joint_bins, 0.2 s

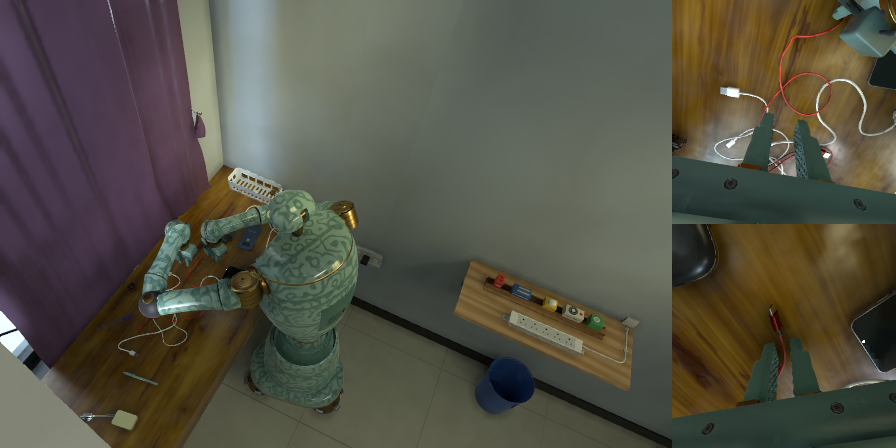R joints 71 -11 -77 68 93 -116 20, 457 120 270, 1 0 -100, -100 -6 -1, 15. L joints 85 57 -74 116 121 -116 30, 460 261 383, 0 -1 -100, -91 -41 0, 22. Torso joints 248. Base. Camera -570 743 2120, 35 -50 -80, -71 -69 12

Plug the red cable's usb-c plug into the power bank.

127 128 128 127 126 129 127 34 128 128 128 128 128 128 128 51 128 128 128 128
